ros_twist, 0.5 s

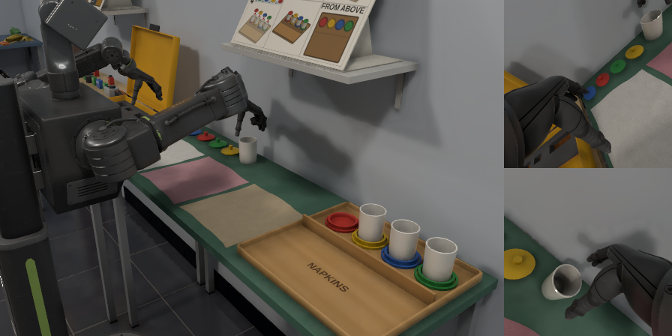R 628 93 116, -1 -1 -100, 100 1 -1, 81, tips 13 -9 104, 20 87 105, 5 87 105, -8 33 56, -18 33 50. L 415 405 182, 0 0 -100, -100 0 0, 81, tips 13 10 103, 18 -89 104, 3 -90 105, -11 -90 102, -24 -88 86. Base. Camera -225 -1116 645, 53 74 -41, 81 -58 0

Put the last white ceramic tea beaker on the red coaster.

right_twist: {linear: {x: 0.001, y: 0.010, z: -0.022}, angular: {x: 0.00, y: -0.01, z: 0.00}}
right_gripper: {position: 0.081}
right_thumb: {thumb_x: 0.000, thumb_y: 0.000, thumb_z: 0.000}
right_index: {index_x: 0.000, index_y: 0.000, index_z: 0.000}
right_middle: {middle_x: 0.000, middle_y: 0.000, middle_z: 0.000}
right_ring: {ring_x: 0.000, ring_y: 0.000, ring_z: 0.000}
right_little: {little_x: 0.000, little_y: 0.000, little_z: 0.000}
left_twist: {linear: {x: 0.000, y: 0.000, z: 0.000}, angular: {x: 0.00, y: 0.00, z: 0.00}}
left_gripper: {position: 0.081}
left_thumb: {thumb_x: 0.000, thumb_y: 0.000, thumb_z: 0.000}
left_index: {index_x: 0.000, index_y: 0.000, index_z: 0.000}
left_middle: {middle_x: 0.000, middle_y: 0.000, middle_z: 0.000}
left_ring: {ring_x: 0.000, ring_y: 0.000, ring_z: 0.000}
left_little: {little_x: 0.000, little_y: 0.000, little_z: 0.000}
cmd_vel: {linear: {x: 0.000, y: 0.000}, angular: {z: 0.000}}
